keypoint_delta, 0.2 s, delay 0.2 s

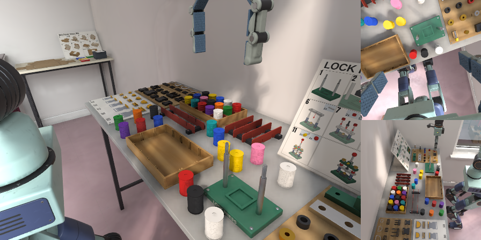R 69 75 402, 0 100 0, 46 0 -89, 138. Base. Camera 1184, -2 43 90, 100 5 0

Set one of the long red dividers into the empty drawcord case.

R493513525527499467475499534 B500500500
